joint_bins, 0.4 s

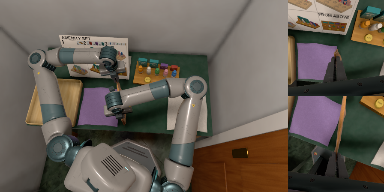R joints 101 -2 -82 124 -77 90 96, 320 100 196, 0 0 -100, 51 -86 0, 4. L joints 94 46 -80 120 -81 100 107, 509 216 196, 0 0 -100, 52 -85 0, 4. Torso joints 630. Base. Camera 147 -95 1161, 32 12 -94, 35 -94 0

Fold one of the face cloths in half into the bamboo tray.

128 128 128 128 128 128 128 8 128 128 128 128 128 128 128 7 128 119 128 177
